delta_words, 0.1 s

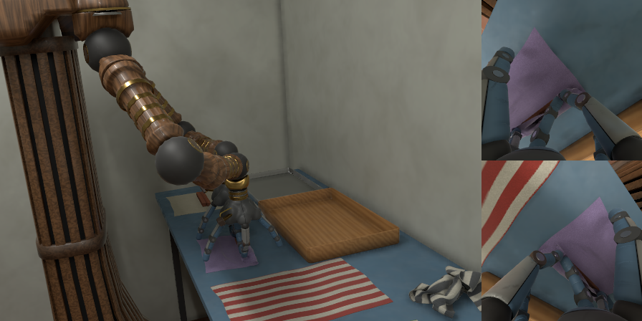R -48 688 1442, 0 100 1, -25 -1 97, 0, tips 0 -10 180, 121 0 175, 0 9 180, -121 0 174. L -82 688 1608, 0 100 -1, -25 1 97, 0, tips 0 9 181, 122 0 174, 0 -10 180, -122 0 174. Base. Camera 725, -2 26 97, 100 8 0

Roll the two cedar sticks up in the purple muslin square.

R down 3 near 3 tipaway 0 open 26t500488500i523500484m500517502r479500487 L left 1 down 4 away 3 tipaway 0 open 26t500515498i523500484m500486499r484500490 B500500500
